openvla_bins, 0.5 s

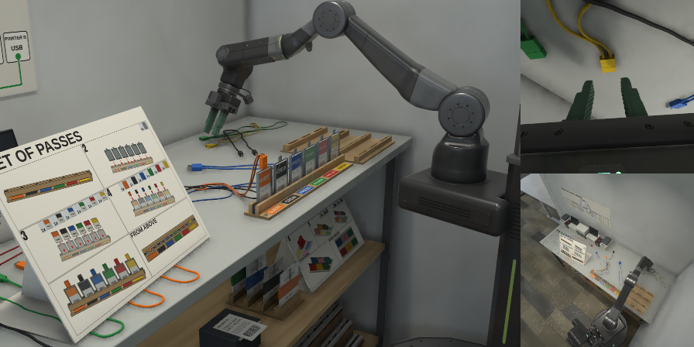R -153 -135 1926, -38 92 -5, 65 23 -72, 34. Base. Camera 1413, 0 -95 -31

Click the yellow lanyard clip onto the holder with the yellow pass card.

128 149 132 128 119 125 79 128 128 128
